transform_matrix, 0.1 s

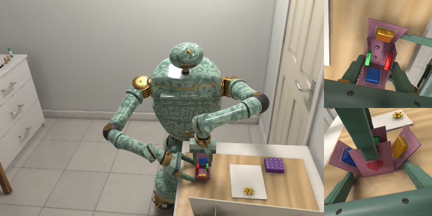R 587 43 27, 3 89 -46, 100 -4 -1, 100. L 587 84 74, 1 1 -100, -4 -100 -1, 55. Base. Camera 1632 53 1005, -85 -11 -52, -9 99 -5
right matrix: 0.021 0.999 0.029 0.587 0.460 -0.035 0.887 0.043 0.888 -0.005 -0.460 0.027; gripper: 0.100
left matrix: 0.999 -0.043 0.005 0.587 -0.043 -0.999 0.010 0.084 0.005 -0.010 -1.000 0.074; gripper: 0.055
base: 0.000 0.000 0.000

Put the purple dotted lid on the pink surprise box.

right matrix: 0.014 0.999 0.033 0.587 0.458 -0.036 0.888 0.042 0.889 0.002 -0.458 0.027; gripper: 0.090
left matrix: 0.999 -0.043 0.006 0.587 -0.043 -0.999 0.009 0.084 0.006 -0.010 -1.000 0.074
